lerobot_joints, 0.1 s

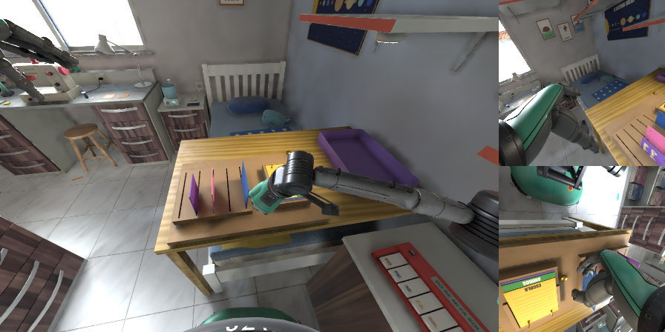R joints 60 46 -73 128 50 -78 -67, 416 -76 141, 77 -15 -62, -41 63 -66, 35, tips 15 22 125, 24 71 126, 6 72 126, -10 41 66, -21 39 60. L joints 51 45 16 98 68 -100 10, 491 387 455, 25 -42 -87, -95 6 -30, 96, tips 15 12 123, 21 -106 124, 4 -106 125, -13 -107 122, -28 -104 102. Torso joints 334. Base. Head -2 41. Camera 104 -2 555, 73 -2 -69, -3 -100 0
{"right_j1.pos": 60.3, "right_j2.pos": 46.2, "right_j3.pos": -73.0, "right_j4.pos": 128.2, "right_j5.pos": 50.1, "right_j6.pos": -77.9, "right_j7.pos": -67.3, "right_grip.pos": 36, "right_thumb_x.pos": 14.9, "right_thumb_y.pos": 21.9, "right_thumb_z.pos": 124.6, "right_index_x.pos": 24.0, "right_index_y.pos": 71.2, "right_index_z.pos": 125.8, "right_middle_x.pos": 6.2, "right_middle_y.pos": 71.8, "right_middle_z.pos": 125.6, "right_ring_x.pos": -9.8, "right_ring_y.pos": 40.5, "right_ring_z.pos": 66.4, "right_little_x.pos": -20.9, "right_little_y.pos": 38.7, "right_little_z.pos": 59.9, "left_j1.pos": 50.6, "left_j2.pos": 45.1, "left_j3.pos": 16.3, "left_j4.pos": 97.8, "left_j5.pos": 68.3, "left_j6.pos": -100.3, "left_j7.pos": 10.4, "left_grip.pos": 100, "left_thumb_x.pos": 15.0, "left_thumb_y.pos": 12.0, "left_thumb_z.pos": 123.1, "left_index_x.pos": 21.1, "left_index_y.pos": -105.7, "left_index_z.pos": 124.2, "left_middle_x.pos": 4.0, "left_middle_y.pos": -106.2, "left_middle_z.pos": 125.3, "left_ring_x.pos": -12.6, "left_ring_y.pos": -106.9, "left_ring_z.pos": 121.5, "left_little_x.pos": -28.1, "left_little_y.pos": -104.4, "left_little_z.pos": 102.2, "t1.pos": 333.5, "forward.pos": 0.0, "left.pos": 0.0, "turn_left.pos": 0.0, "pan.pos": -1.7, "tilt.pos": 40.8}

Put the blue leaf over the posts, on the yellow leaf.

{"right_j1.pos": 55.1, "right_j2.pos": 50.4, "right_j3.pos": -69.3, "right_j4.pos": 131.6, "right_j5.pos": 48.3, "right_j6.pos": -67.2, "right_j7.pos": -61.1, "right_grip.pos": 36, "right_thumb_x.pos": 15.0, "right_thumb_y.pos": 21.8, "right_thumb_z.pos": 124.6, "right_index_x.pos": 24.0, "right_index_y.pos": 71.3, "right_index_z.pos": 125.8, "right_middle_x.pos": 6.1, "right_middle_y.pos": 71.9, "right_middle_z.pos": 125.6, "right_ring_x.pos": -9.9, "right_ring_y.pos": 40.5, "right_ring_z.pos": 65.5, "right_little_x.pos": -20.7, "right_little_y.pos": 38.6, "right_little_z.pos": 59.9, "left_j1.pos": 50.6, "left_j2.pos": 45.1, "left_j3.pos": 16.3, "left_j4.pos": 97.8, "left_j5.pos": 68.2, "left_j6.pos": -100.4, "left_j7.pos": 10.4, "left_grip.pos": 100, "left_thumb_x.pos": 15.0, "left_thumb_y.pos": 12.0, "left_thumb_z.pos": 123.1, "left_index_x.pos": 21.1, "left_index_y.pos": -105.6, "left_index_z.pos": 124.3, "left_middle_x.pos": 4.0, "left_middle_y.pos": -106.2, "left_middle_z.pos": 125.3, "left_ring_x.pos": -12.6, "left_ring_y.pos": -106.9, "left_ring_z.pos": 121.5, "left_little_x.pos": -28.1, "left_little_y.pos": -104.4, "left_little_z.pos": 102.2, "t1.pos": 333.5, "forward.pos": 0.0, "left.pos": 0.2, "turn_left.pos": 0.0, "pan.pos": -1.7, "tilt.pos": 40.8}
